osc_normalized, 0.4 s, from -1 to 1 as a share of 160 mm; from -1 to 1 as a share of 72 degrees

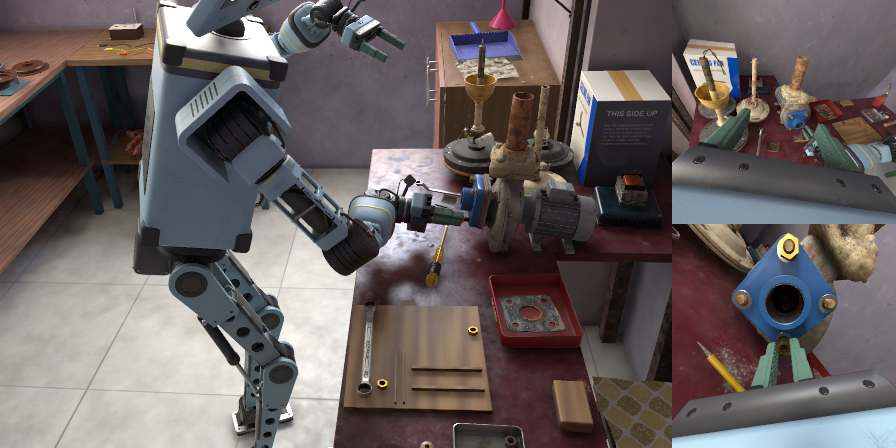R 556 -145 835, 91 -38 -16, -2 -42 91, 18. L 491 167 1180, 64 -67 -39, -72 -69 0, 90. Base. Camera -49 -1456 1773, 18 82 -55, 97 -25 -6

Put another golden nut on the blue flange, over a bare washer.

[-0.007, 0.002, -0.002, 0.000, 0.000, 0.000, 1.00, 0.000, 0.000, 0.000, 0.000, 0.000, 0.000, -0.64, 0.000, 0.000, 0.000]
